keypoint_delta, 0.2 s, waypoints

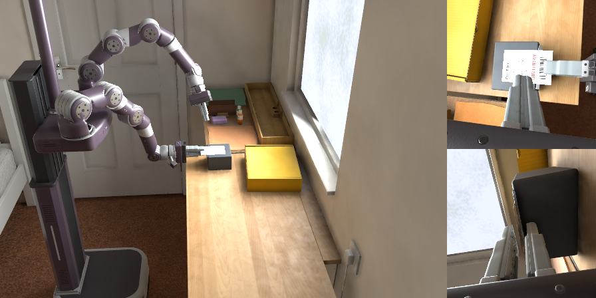R -101 1135 1873, 100 0 8, 0 100 -1, 15. L -79 987 1919, 27 85 -46, -95 31 1, 0. Base. Camera 1209, 0 51 86, 100 0 0

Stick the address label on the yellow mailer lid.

R500499500500505500500495500 L500500500495501500504498500 B500500500
